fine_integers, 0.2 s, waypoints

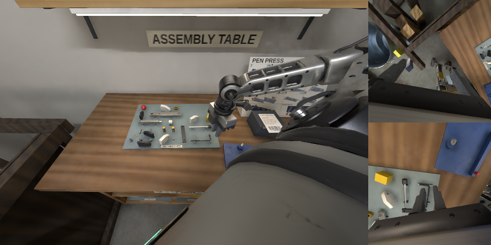R 269 -352 935, 0 0 -100, -96 29 0, 18. L 436 363 1251, 0 0 -100, 0 -100 0, 110. Base. Head -38 48. Camera 101 -48 1345, 53 -41 -74, -62 -79 0
26886,-35158,93482,-18719,25216,24,1816,43593,36263,125055,31414,2,14,11000,0,0,0,-6650,8374

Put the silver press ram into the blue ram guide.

30114,-32987,93382,-22146,22271,26,1816,43657,36233,125034,31417,2,3,11000,0,-3,0,-6647,8374
